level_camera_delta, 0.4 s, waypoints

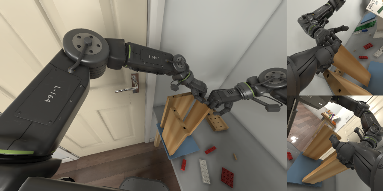R 281 362 257, -21 98 2, -98 -22 3, 0, tips 62 72 57, 17 35 53, 6 33 53, -8 31 49, -17 32 45. L 244 362 312, 22 97 -5, -93 23 28, 0, tips 61 -72 58, 17 -35 53, 5 -33 55, -8 -31 49, -18 -31 46. Base. Camera 1400, 0 73 69, 100 0 0

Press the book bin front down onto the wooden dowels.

R502515501498500499500t500500500i500500500m496502503r499500500l500500500 L502515501499501504500t500501501i500500500m497499495r500500500l500500500 B500500500
